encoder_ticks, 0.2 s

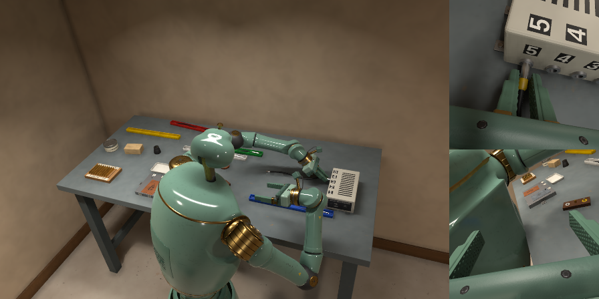R joints 49 21 -17 125 -91 104 -54, 341 -48 200, -51 85 -13, 85 46 -25, 110. L joints 106 16 -104 61 -79 37 -27, 739 3 29, 43 -59 -69, -80 -60 1, 14. Torso joints 185. Base. Camera -281 -935 1196, 38 72 -58, 85 -52 -10
2603,2292,1849,3474,1011,3237,1437,110,3249,2228,861,2738,1146,2466,1741,14,185,0,0,2048

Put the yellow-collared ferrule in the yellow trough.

2603,2292,1850,3474,1011,3237,1437,110,3250,2228,861,2738,1146,2466,1741,0,185,0,0,2048
